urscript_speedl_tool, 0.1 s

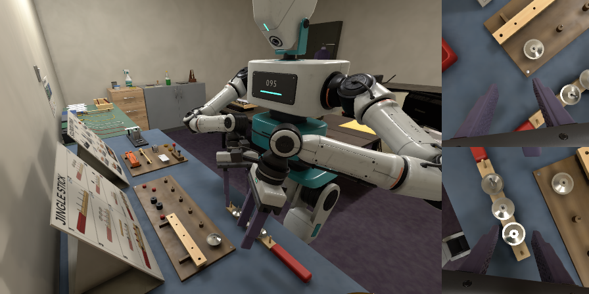R 49 446 564, 1 95 -32, -100 0 -5, 56. L 53 411 403, -30 95 -1, -5 0 100, 59. Base. Camera 1283, -1 40 92, 100 1 0

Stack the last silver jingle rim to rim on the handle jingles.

speedl(in_tool([-0.013, 0.131, -0.072, -0.02, 0.01, 0.04]), a=5) # right
rq_move(144) # right
speedl(in_tool([0.132, 0.096, 0.100, 0.00, 0.00, 0.00]), a=5) # left
rq_move(138) # left
set_base([0.000, 0.000, 0.00])
